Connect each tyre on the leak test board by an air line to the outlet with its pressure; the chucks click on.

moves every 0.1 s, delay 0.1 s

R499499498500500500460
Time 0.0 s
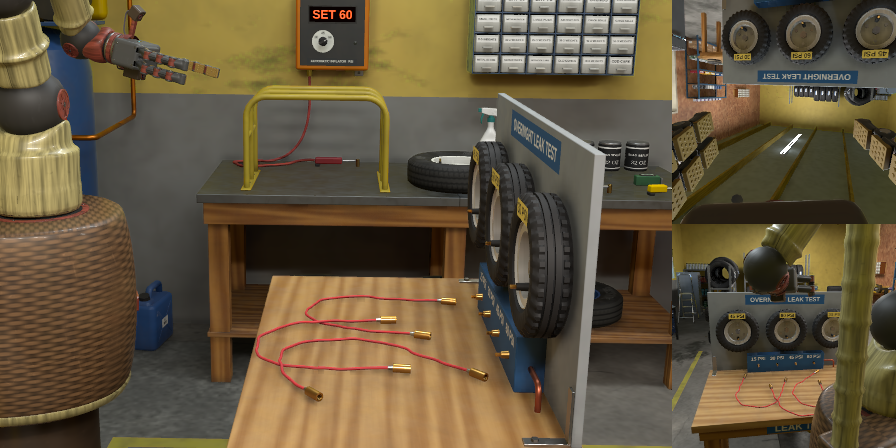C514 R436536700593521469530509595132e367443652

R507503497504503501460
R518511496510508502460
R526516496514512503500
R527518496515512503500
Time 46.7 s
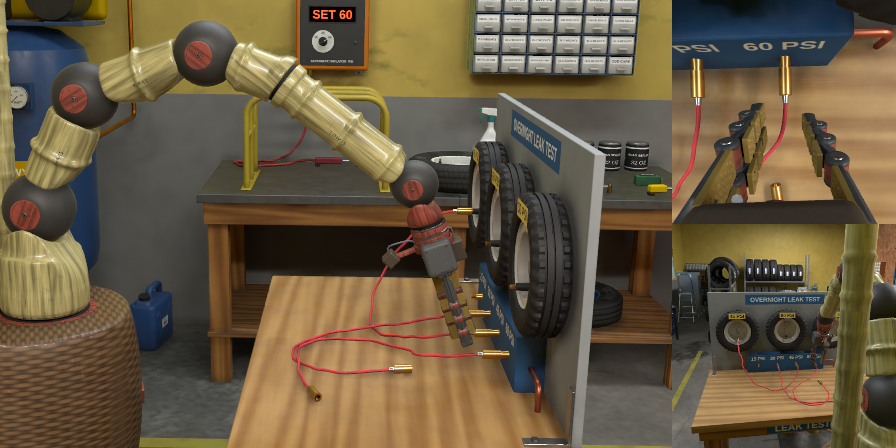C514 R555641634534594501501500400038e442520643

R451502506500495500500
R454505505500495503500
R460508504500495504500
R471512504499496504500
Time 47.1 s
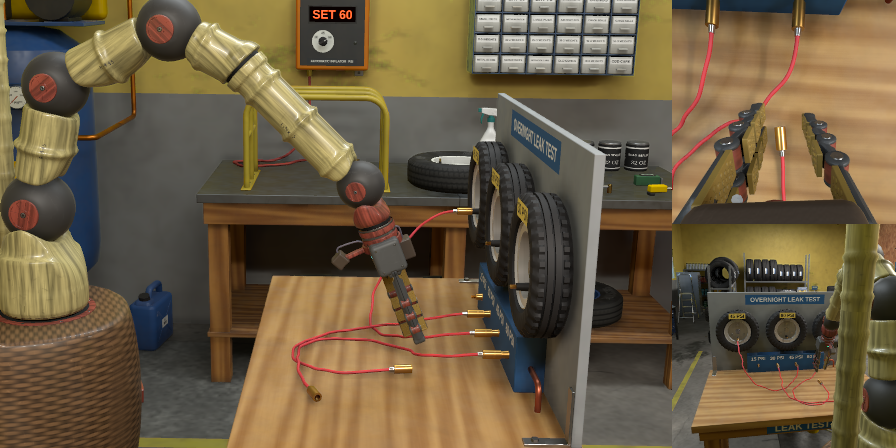C514 R534642636535594503509500400038e428511644

R486516503499498504500
R498514502
R501508500500499501500
hold
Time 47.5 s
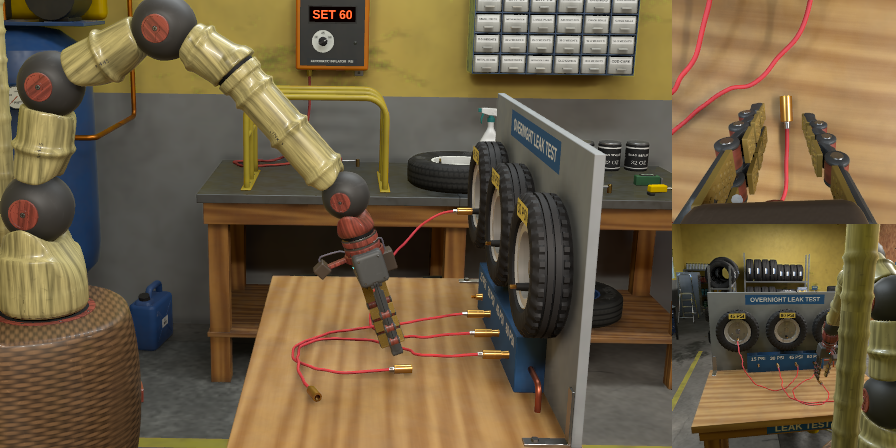C514 R527648638530595504513500401038e428512644

hold
hold
R503504501500501500500
R507511501
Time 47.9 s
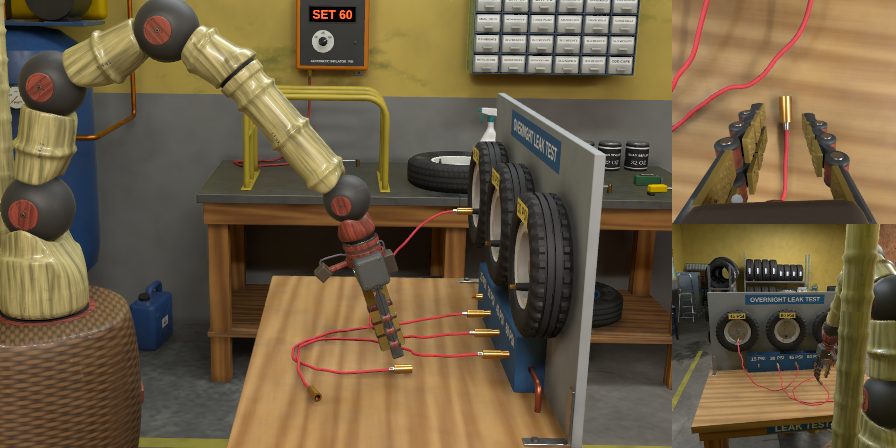C514 R527649637530595504513500401038e428512644

R507514500500501500500
R505513500
R502509500
R499506501500501500462
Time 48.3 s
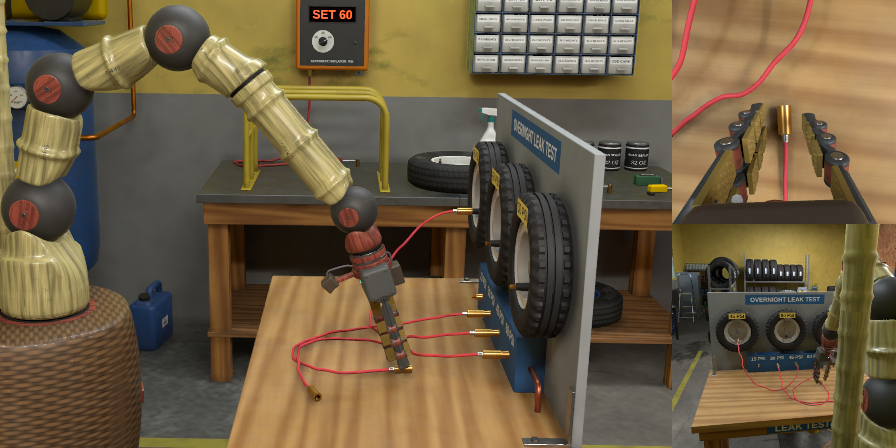C514 R530655637530595504512500401038e433516644

R499502500
R499501500
hold
hold
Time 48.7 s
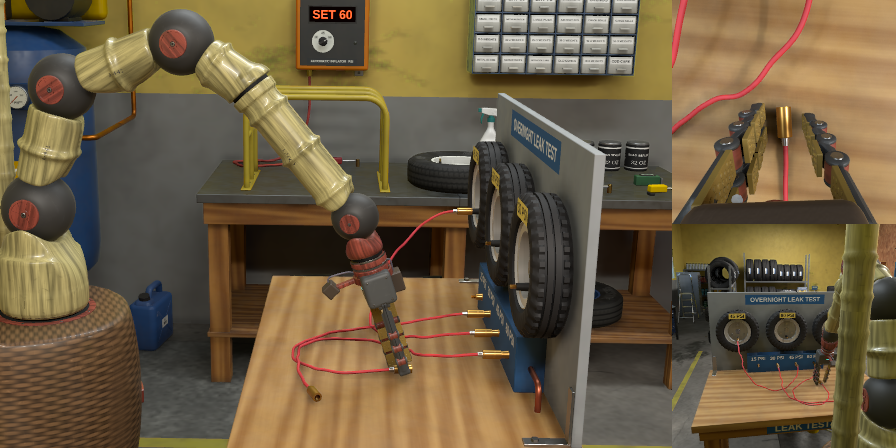C514 R530657637530595503511500401037e434517643

hold
hold
R499498501
hold
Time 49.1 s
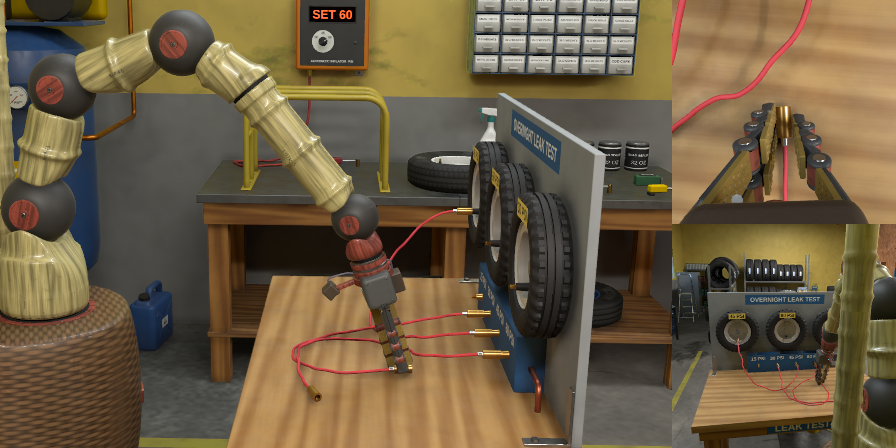C514 R530657637530595503511500401016e434517643

hold
hold
R499485500500500499500
R500471499500500497500
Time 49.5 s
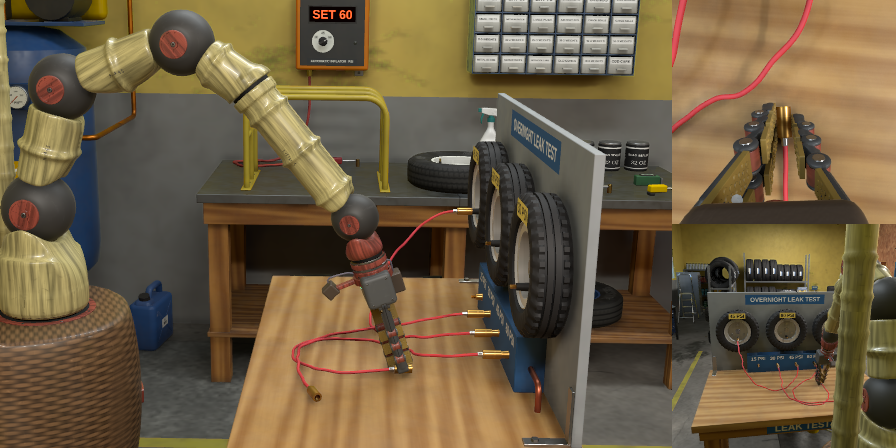C514 R530657637530595503511500401015e434517644

R502458494501501495500
R505455488501503494500
R511455480501503494500
R515459475500503495500
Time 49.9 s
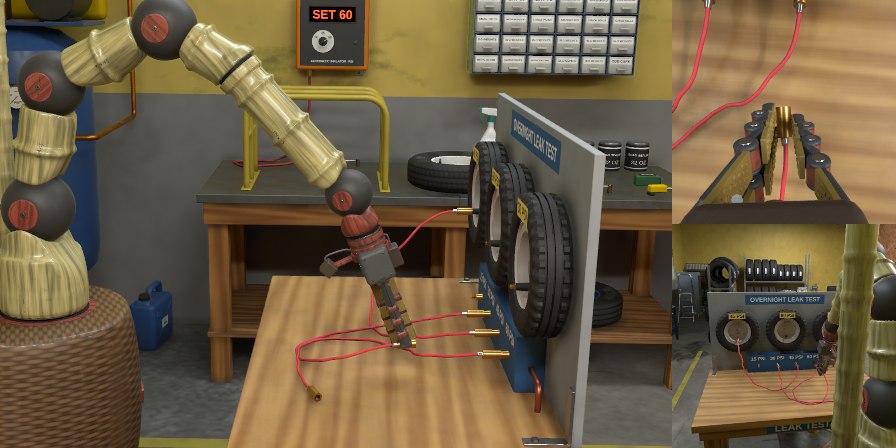C514 R531642635537593503509500400015e426510643

R519461471500503497500
R520463470500503498500
R520463470500503500500
R521464470499503502500
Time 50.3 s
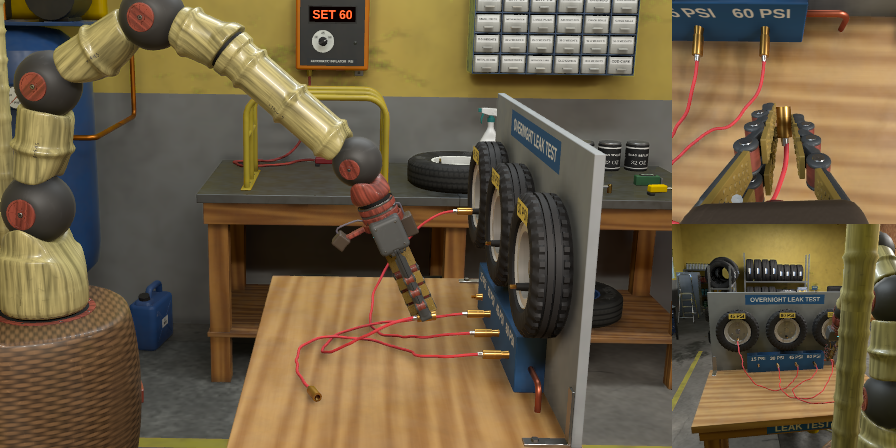C514 R540624621541591502504501400015e424506638

R523465471499503504500
R525468473499503505500
R527474479500503505500
R527482487500502504500
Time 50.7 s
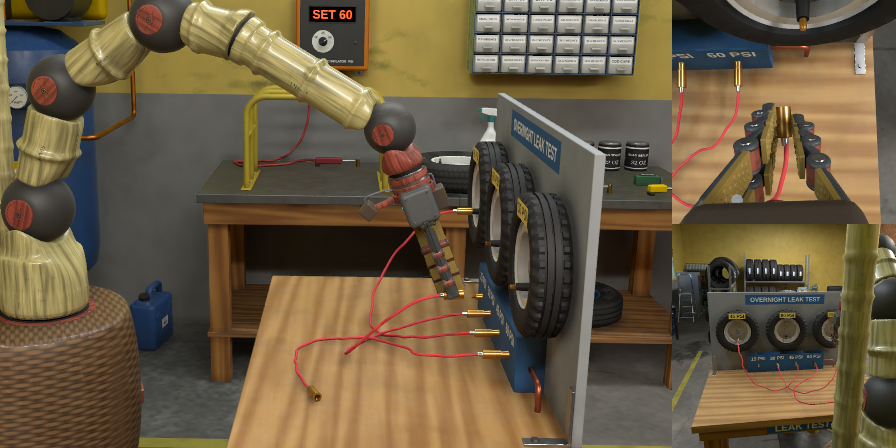C514 R549612610536593500501500400015e430508635

R523491494
R517495499
R508497501
hold
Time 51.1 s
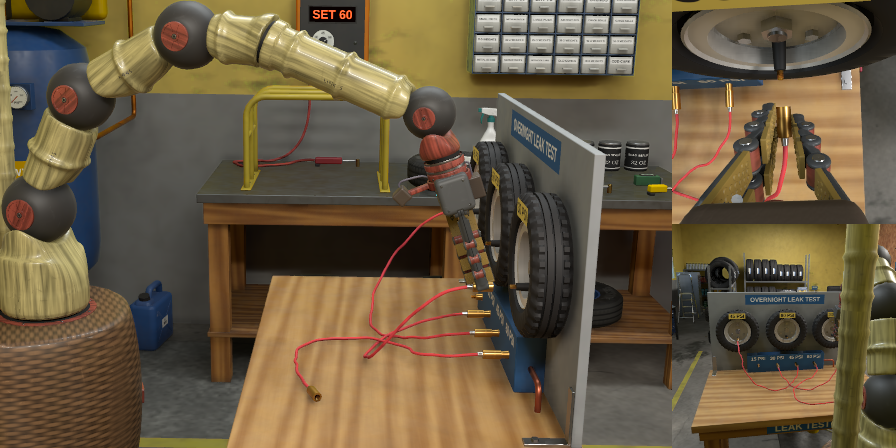C514 R560608606532595500499501400015e439514632

hold
R504498501
R510499502
R511499502
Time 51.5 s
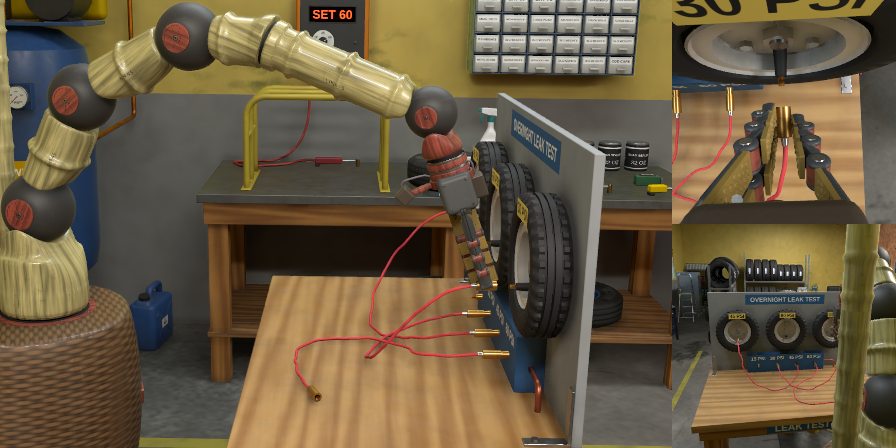C514 R561608606533594500499500400015e440515632

R509498501
R506496500
R504497500
R505497500
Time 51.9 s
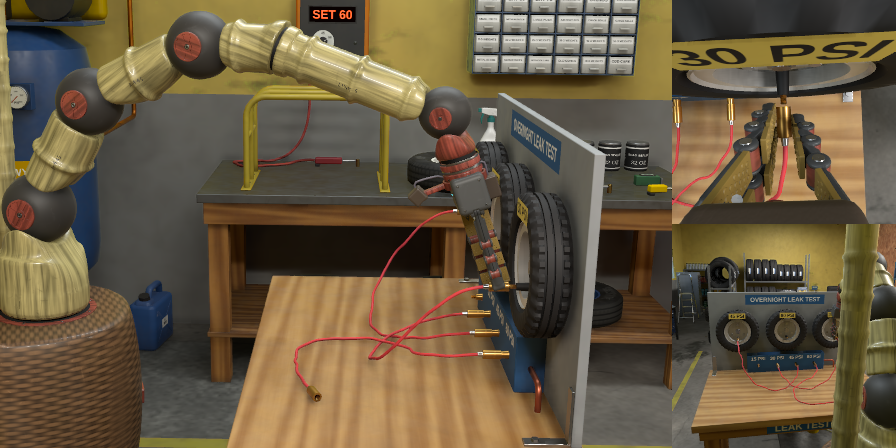C514 R566608606532595500499500400015e443518632

R506498501
R508497501
R509497501
R510496501
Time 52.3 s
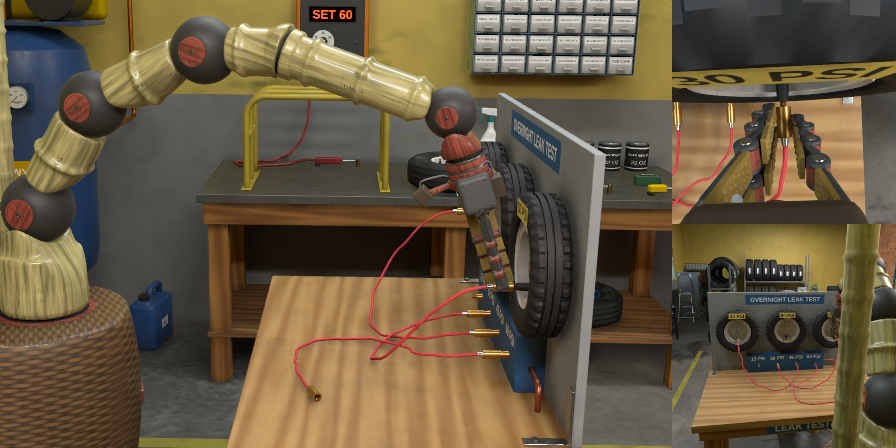C514 R567608606531595500499500400015e446520631

R511496501
R511496501
hold
hold
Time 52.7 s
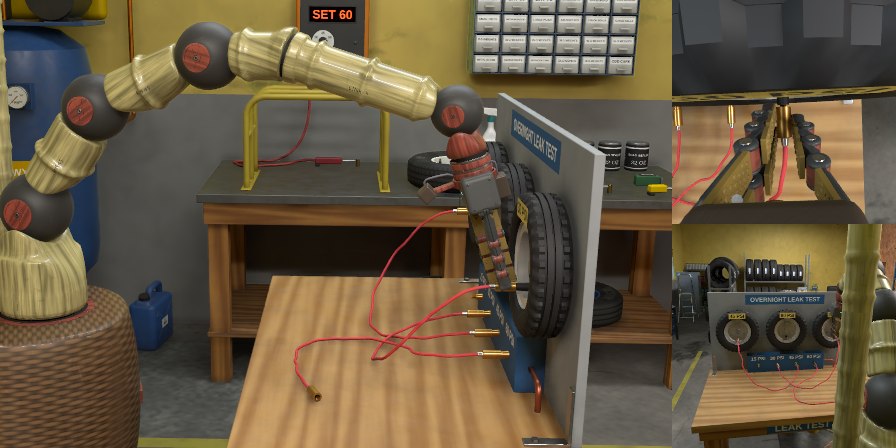C514 R568608606530596500499501400015e448522631

hold
R502497501
R498498501
R495498501
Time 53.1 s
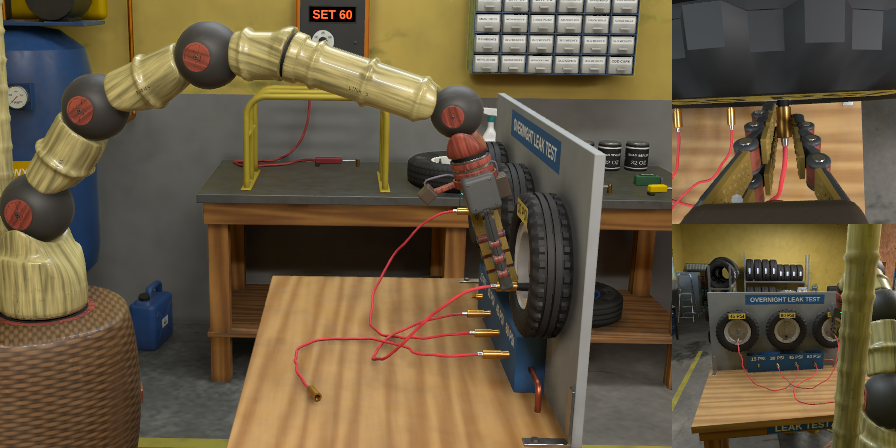C514 R569608606531595500499500400015e448522631

R493498501500500498500
hold
hold
R497496501500500500500
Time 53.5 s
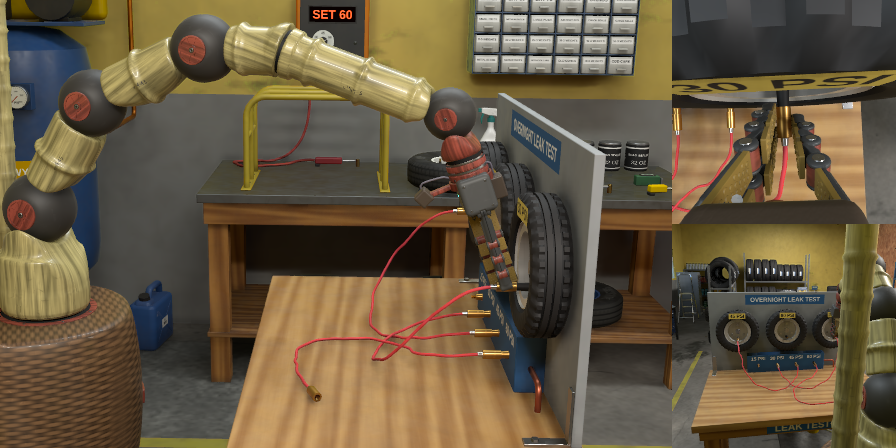C514 R568608606534594500499500400015e445519632

hold
hold
hold
R497496500500500500510
hold
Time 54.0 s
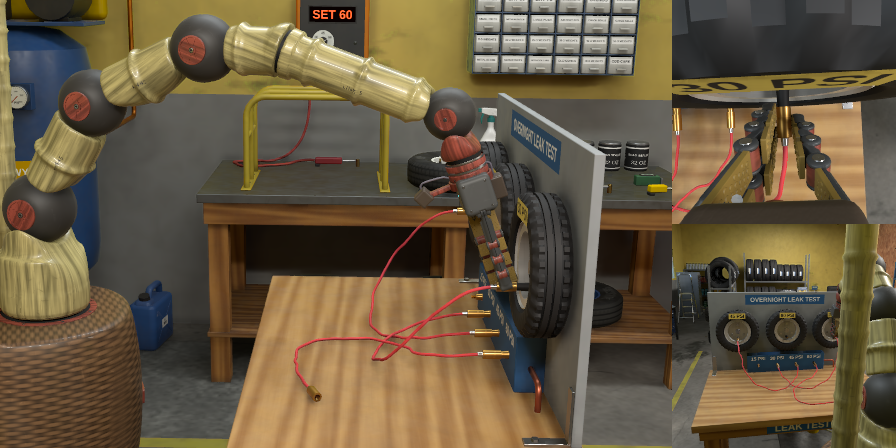C514 R568608606534594500499500400015e444519632

hold
hold
hold
R499499501
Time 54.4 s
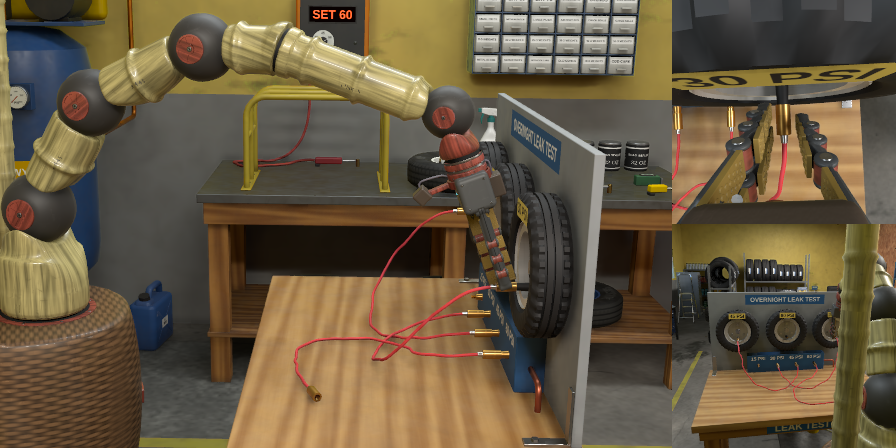C514 R568607606534594500499500400025e444518632

R499499501500500500513
R492490501500500501500
R484479501500501501500
R471477502500506499500
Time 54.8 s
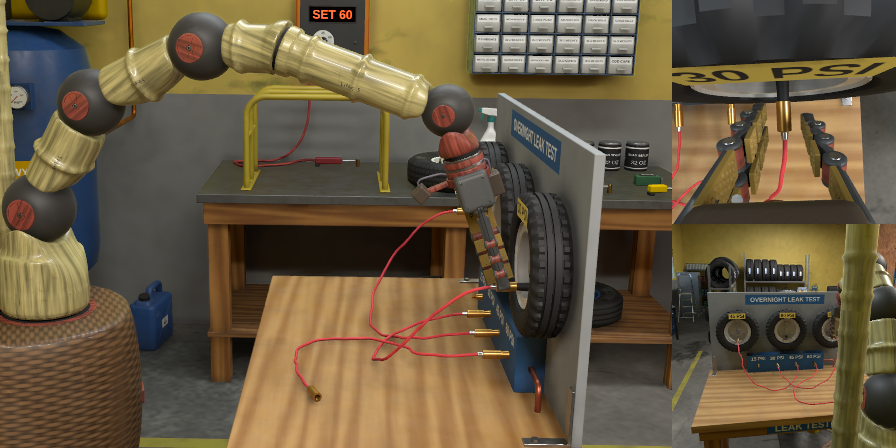C514 R565604606533594499498500400038e442516632

R458487504500512498500
R453500505500515498500
R454509505500517499500
R457518505500518499500
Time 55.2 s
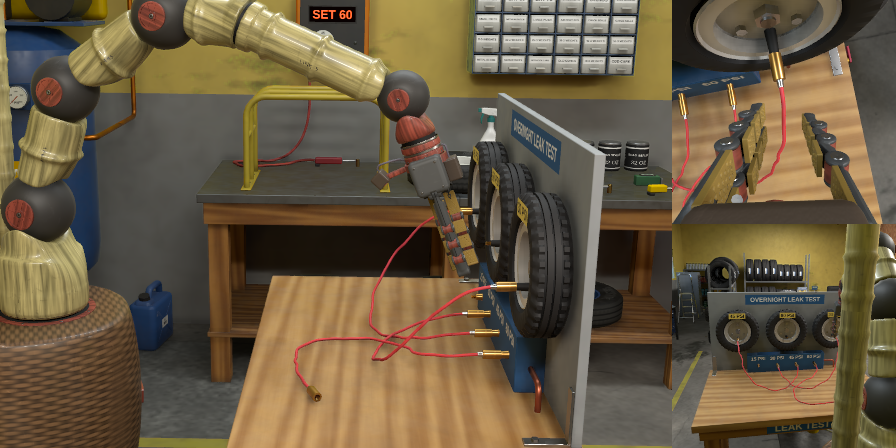C514 R549602608535593493481500402038e429506636

R459521505499518499500
R459522506499517499500
R459522506500518500500
R460523505500518501500
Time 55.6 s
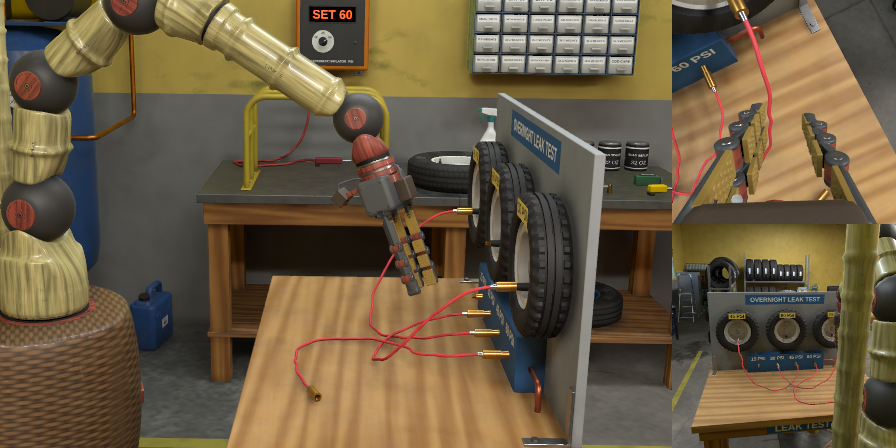C514 R532612610535592483456500410038e417501641

R461524505500518501500
R462525505501518501500
R461525505501518501500
R462525504502518502500
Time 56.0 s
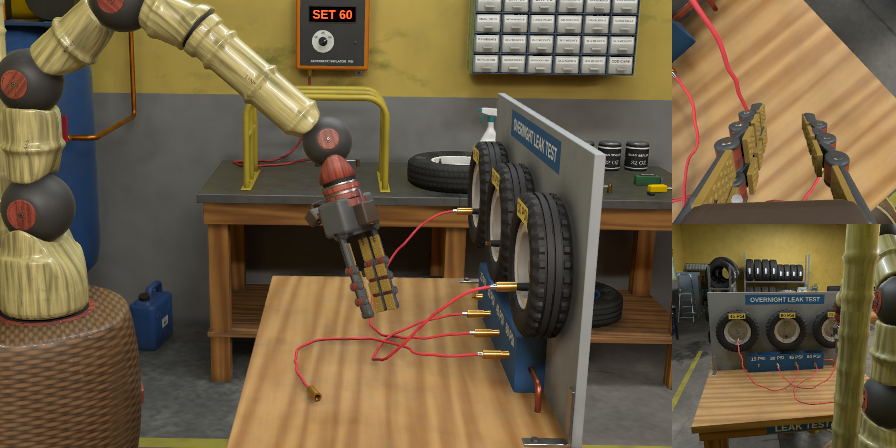C514 R515623612528593475433500425038e411500644

R462526504502518502500
R463526503502518502500
R464527503502518502500
R467527503503517502500
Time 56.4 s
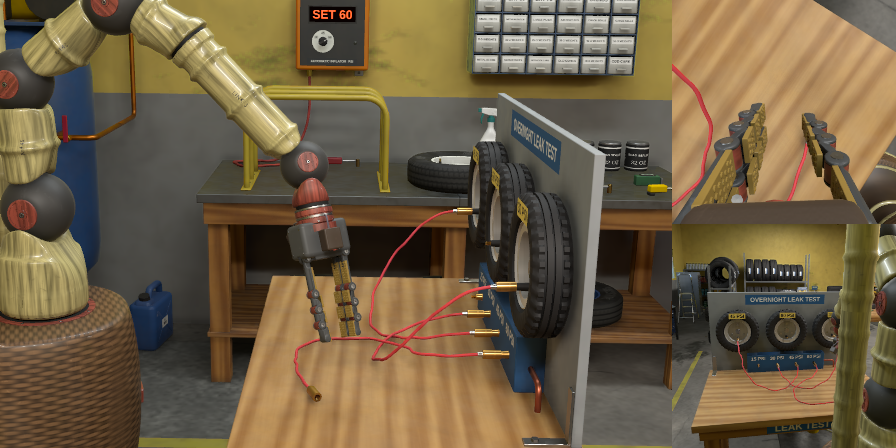C514 R500635614519594471416500446038e407501645

R472527501503515502500
R482524499502510501500
R493520497501506500500
R499512497
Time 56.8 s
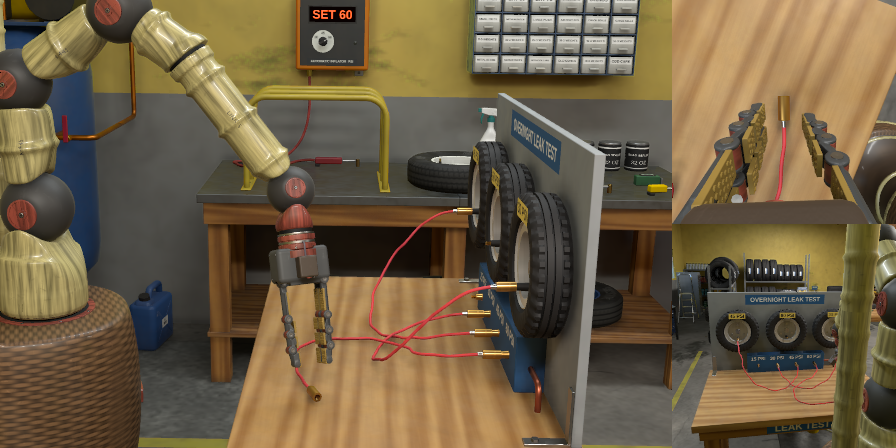C514 R490646614512595472407500462038e409505645

R499504499500501500500
hold
hold
R501504497
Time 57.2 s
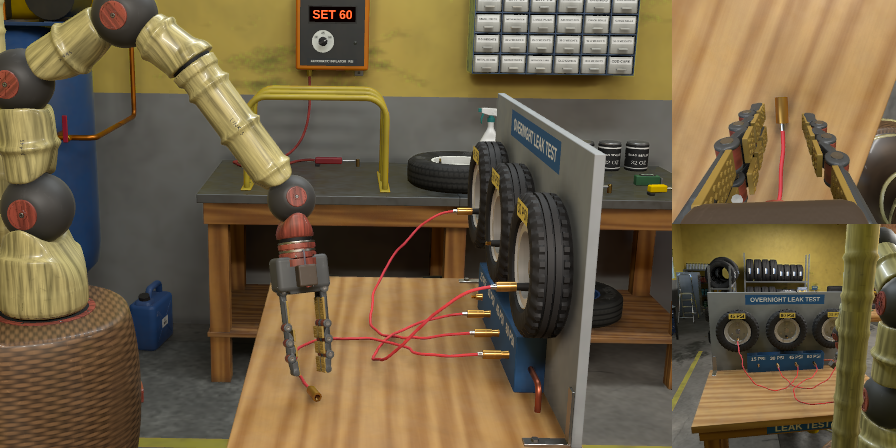C514 R490649614511595471407500464038e411506645

R503510493
R503514493
R503512495
R500510498500500500500
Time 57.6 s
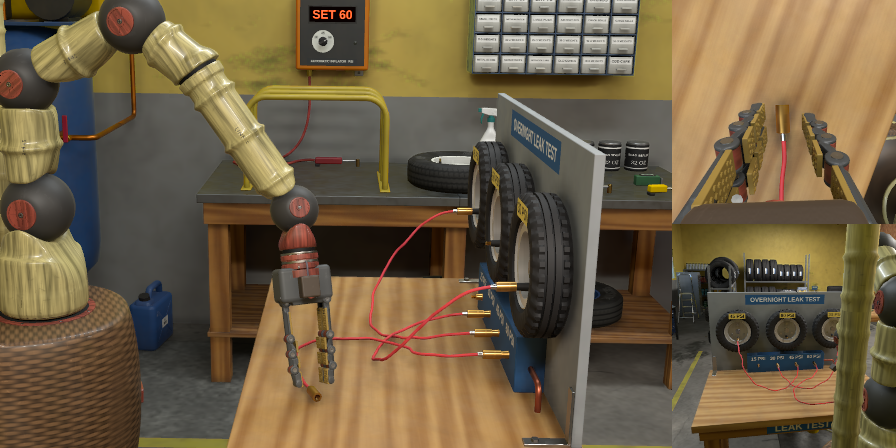C514 R491654611511595472407500464038e414509643

R500506500500500500462
R499503501
R499501501
hold
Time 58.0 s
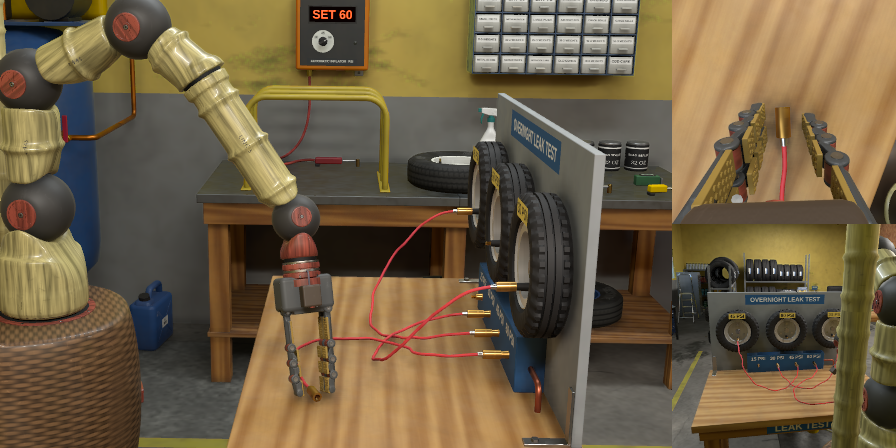C514 R491657611511595472407500464037e417511643

hold
hold
hold
hold
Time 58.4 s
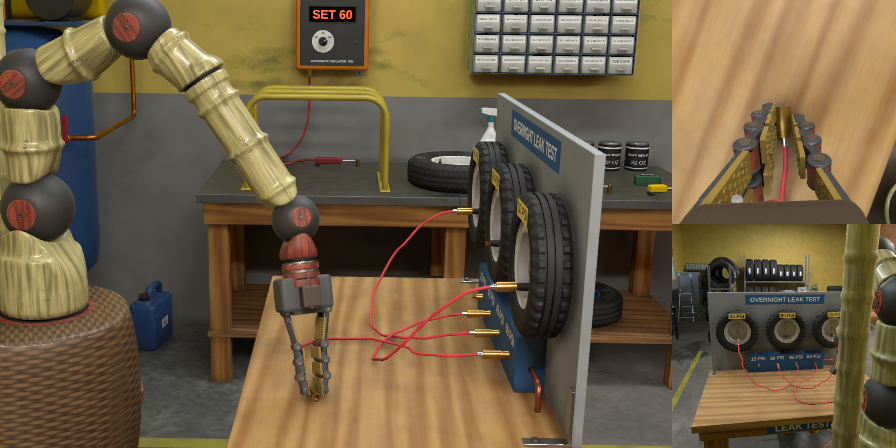C514 R491657611511595472407500464015e417511643

hold
R500484501499498499500
R501469503499496499500
R509459512497491498500
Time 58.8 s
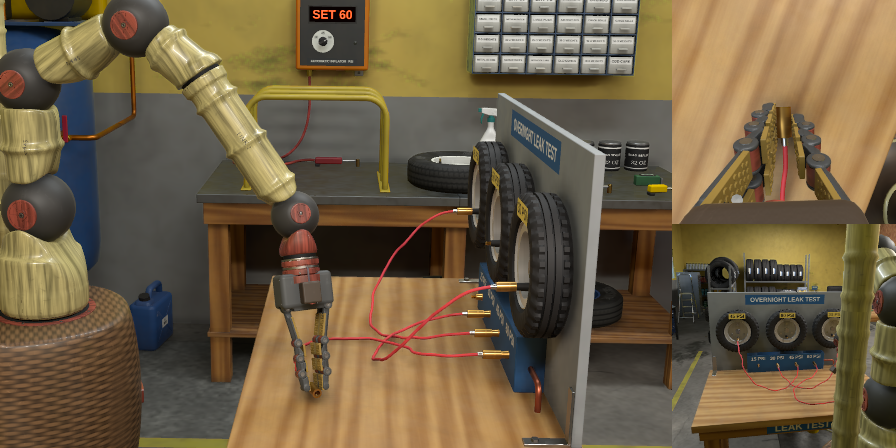C514 R492653611512595471407500462015e415510643

R518460523495486498500
R526465531495483498500
R530470535496482497500
R532474536497482497500
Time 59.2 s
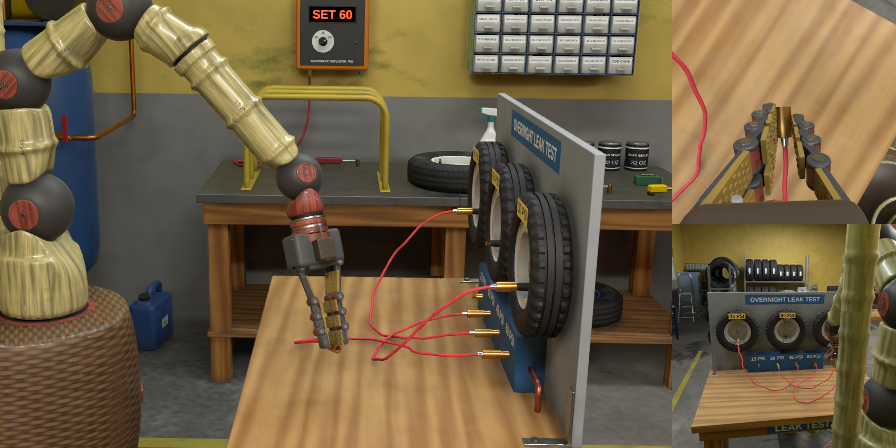C514 R501638621521593469417500444015e408504648

R532475536497482497500
R532477536498482498500
R532477536499481498500
R532478537500481499500
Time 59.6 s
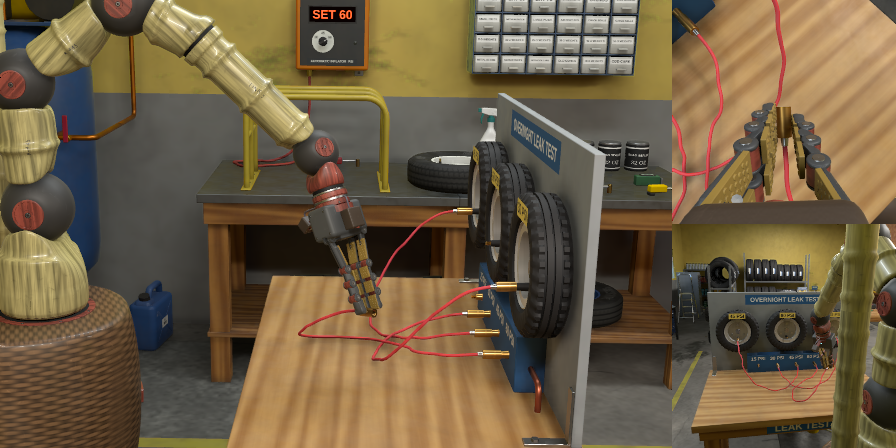C514 R515628637532590472435499424015e409502653

R533478537501482499500
R534479536501482500500
R535479535502482501500
R535479535502482503500
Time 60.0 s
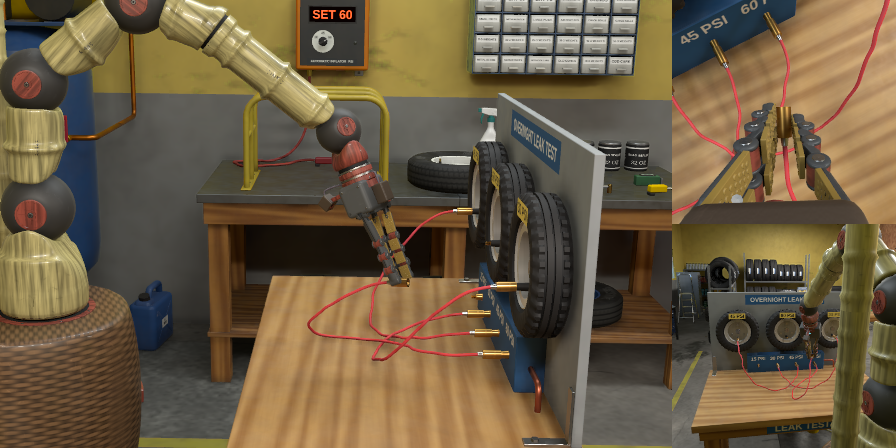C514 R530620652538591482458499409015e414501656

R535479535502482503500
R536479534501482504500
R537480531501482504500
R536484525501485504500
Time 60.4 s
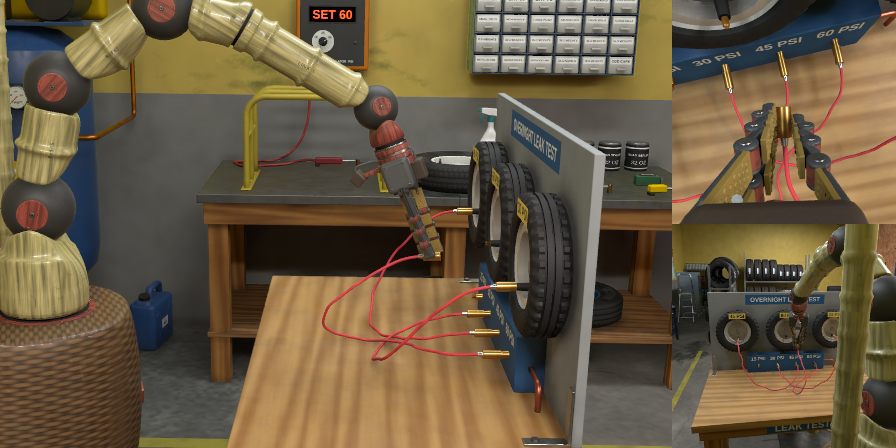C514 R546611667536593493484499401015e424503659

R532489518501489503500
R526493510501494501500
R518496503501497500500
R509497499
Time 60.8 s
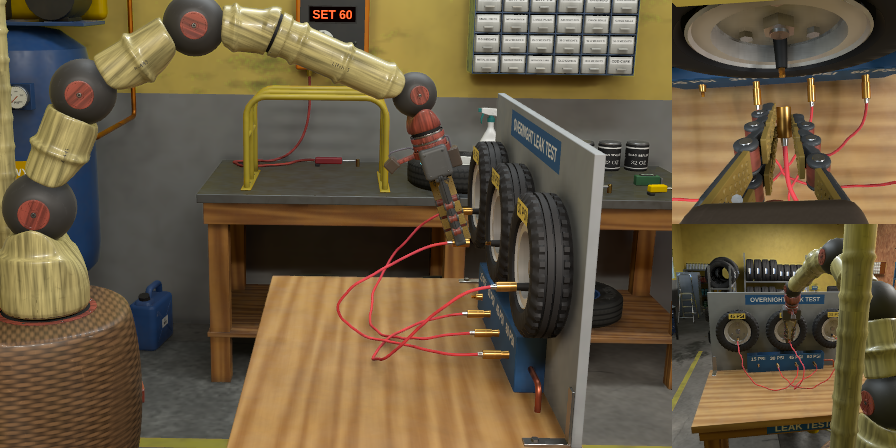C514 R560608674532595499498500400015e437510661

hold
R499498500500500499500
hold
hold
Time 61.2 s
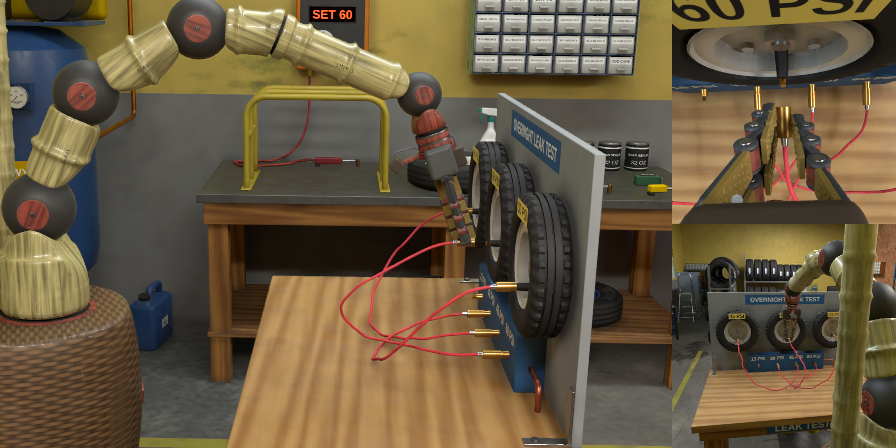C514 R561608674533595500499500400015e438511661

R505499499
R510499499
R511500499
R509499500
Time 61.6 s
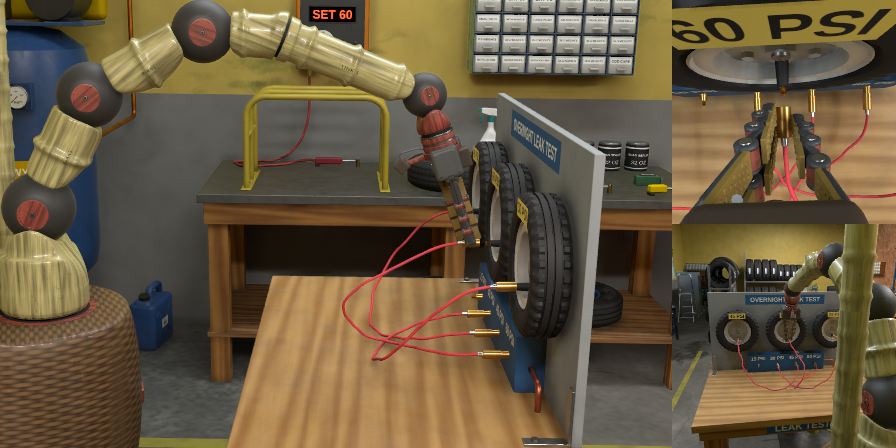C514 R565608673532595500499500400015e441513661

R506498500
R505497500
R505497499
R507497499
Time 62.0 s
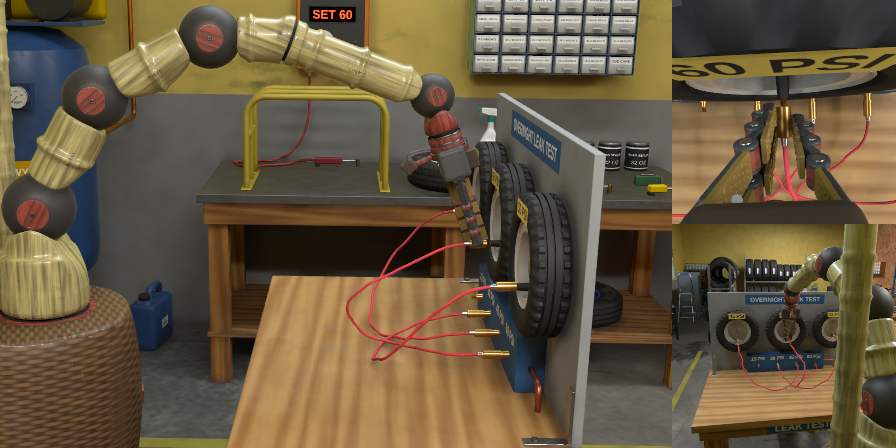C514 R567608673532595500499500400015e443515661

R509497500
R510498500
R512498500
R513498500
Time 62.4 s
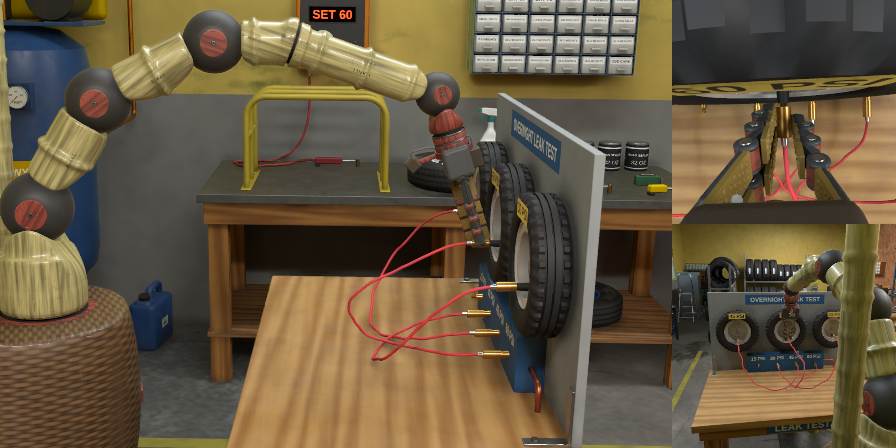C514 R568608673530595500499500400015e446518661

hold
hold
hold
R504498500
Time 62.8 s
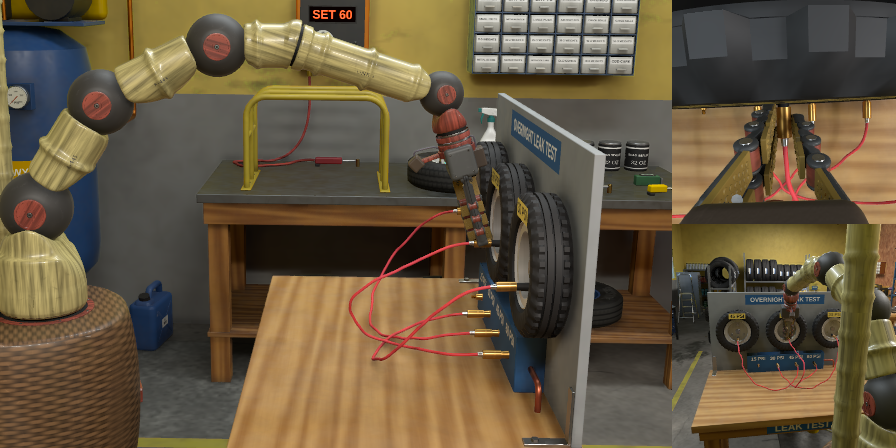C514 R569608673529596499499500400015e448519661

R499499500
R496499500
R494499500
R494499500
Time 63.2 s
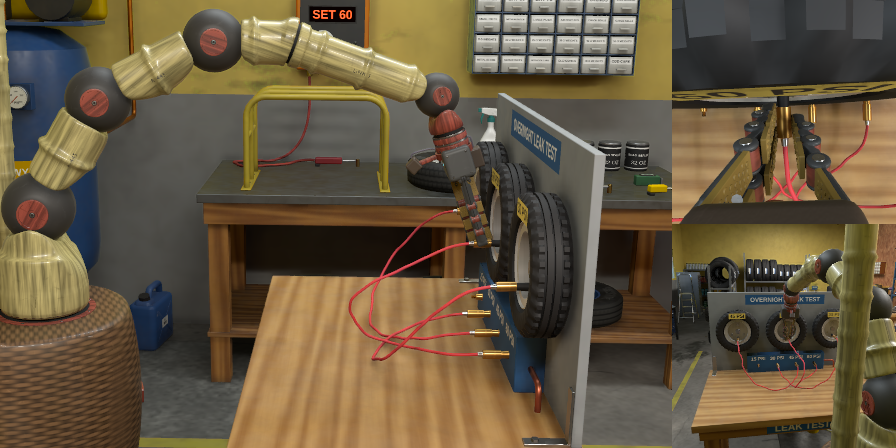C514 R569608673532595500499500400015e445517661

hold
hold
R497497500500500500500
hold
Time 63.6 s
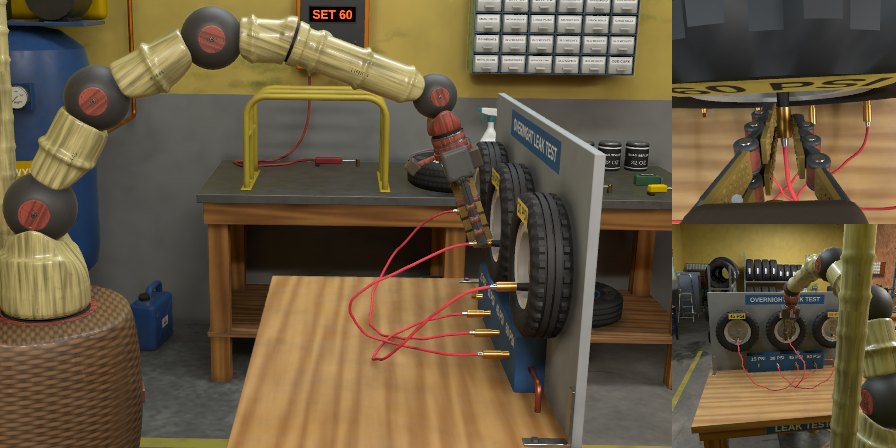C514 R569608673533594500499500400015e444516661

hold
hold
R497497500500500500510
hold
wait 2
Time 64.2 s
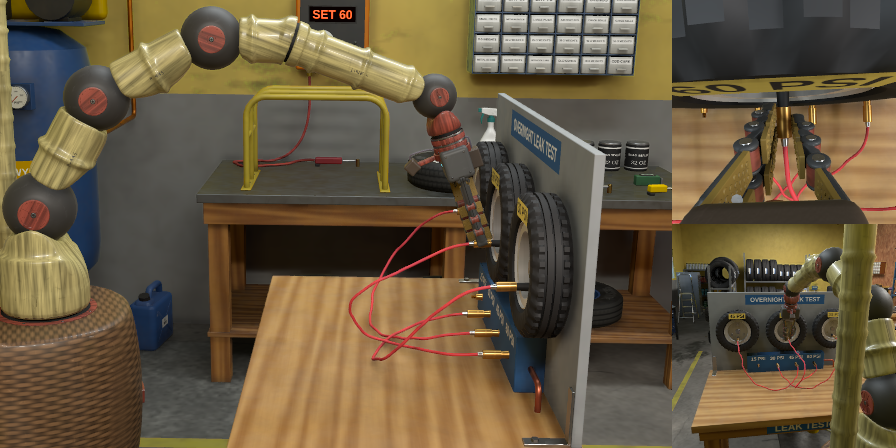C514 R569608673534594500499500400015e444516661

hold
hold
hold
hold
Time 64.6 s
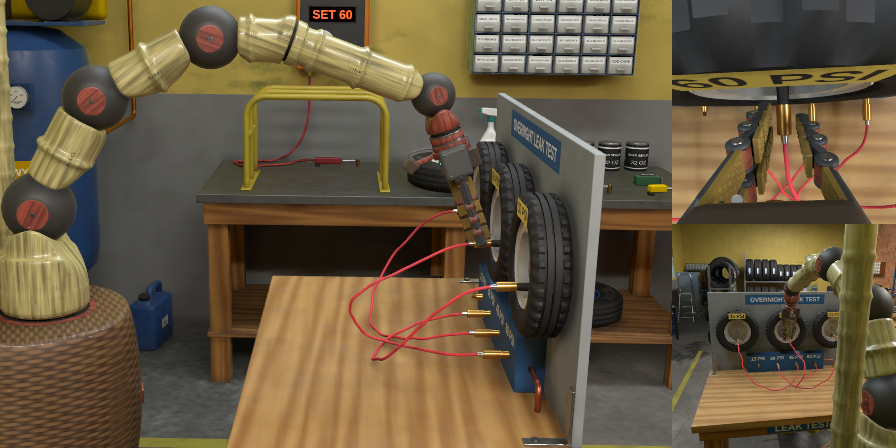C514 R569608673533594500499500400025e444516661

R496494500500500500525
R488483500
R478473500500500498500
R465469500500500492500
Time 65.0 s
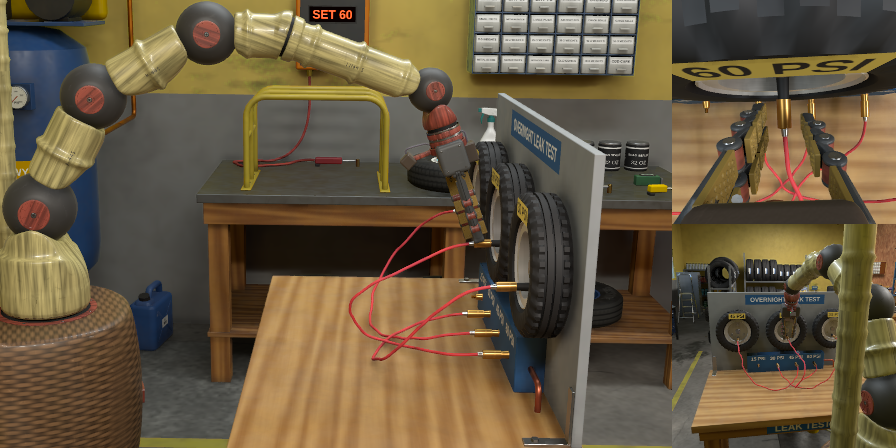C514 R566604673534594500499500400039e442514661

R455471500500500487500
R451475500500500485500
R456480500500500487500
R466487500500500491500
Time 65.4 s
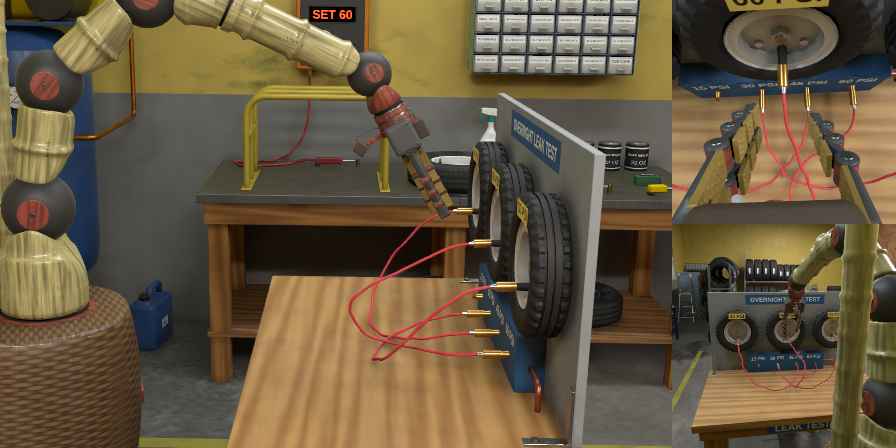C514 R547593674551586499499500400050e417499659

R476491500500500495500
R488495500500500498500
hold
hold
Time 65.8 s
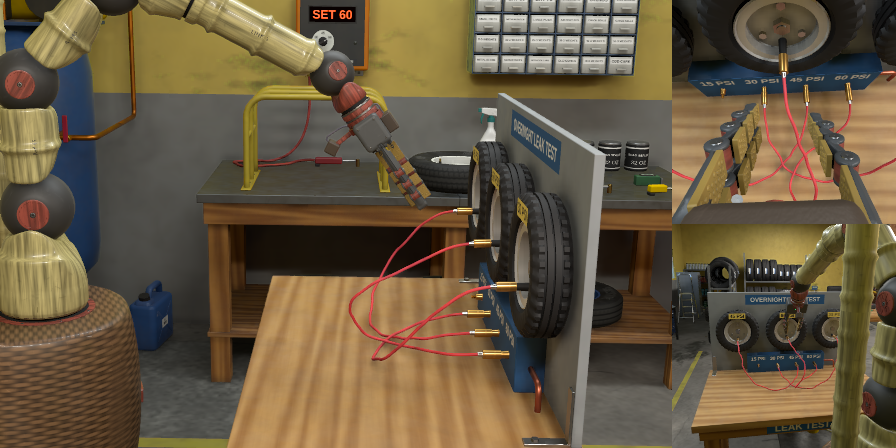C514 R539590674558582499499500400050e403494658

hold
hold
hold
R498497498
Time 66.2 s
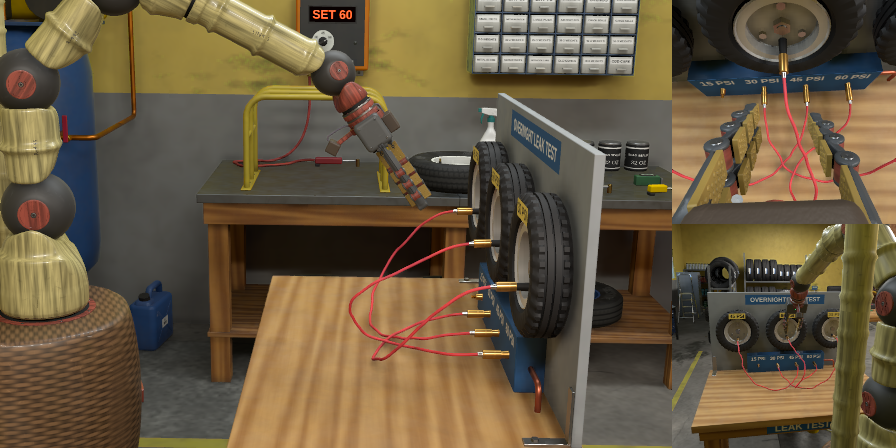C514 R539590674557582499499500400050e403494658

hold
hold
hold
hold
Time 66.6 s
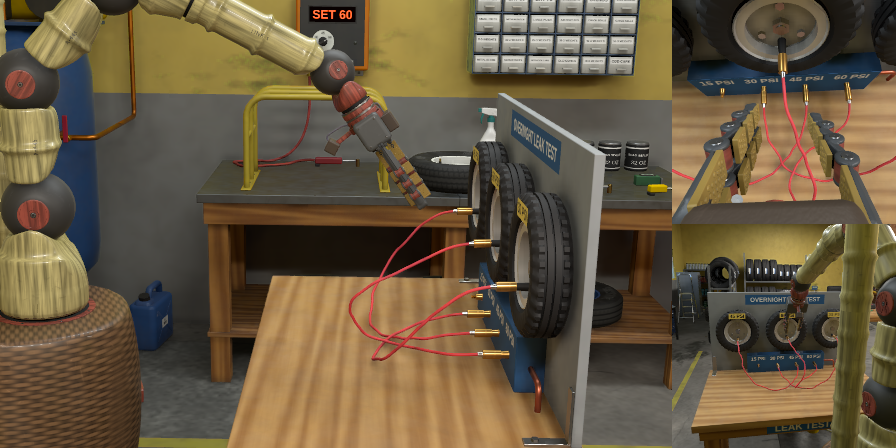C514 R539589674557582499499500400050e403493657

hold
hold
hold
hold
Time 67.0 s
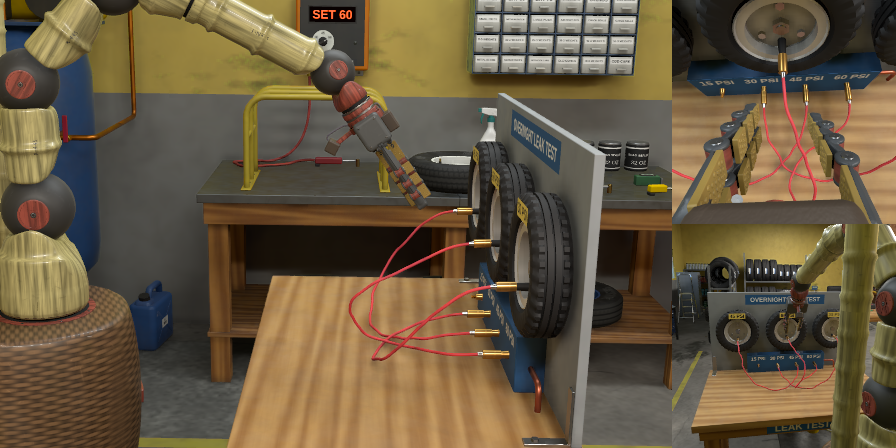C514 R539589674557582499499500400050e403493658

hold
hold
hold
hold
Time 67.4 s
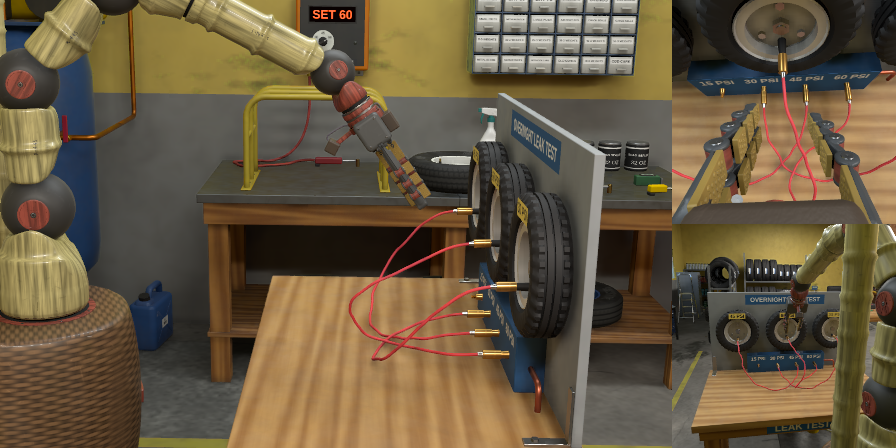C514 R539589674557582499499500400050e403493658

done
